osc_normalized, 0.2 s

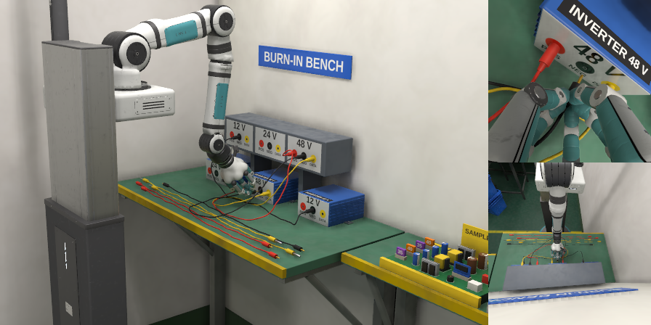R 549 17 53, 64 -1 -77, -25 -95 -20, 8, tips 0 -12 146, 9 -3 145, 6 8 145, -6 12 147, -11 -5 146. Base. Camera -895 -1759 752, 60 76 -25, 78 -62 1

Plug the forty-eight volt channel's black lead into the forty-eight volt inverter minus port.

[0.019, 0.003, 0.004, -0.010, -0.027, 0.030, 1.00, 0.000, 0.000, 0.000, 0.000, 0.000, 0.000, 0.000, 0.000, 0.000, 0.000, 0.000, 0.000, 0.000, 0.000, 0.000, 0.000, 0.000, 0.000]
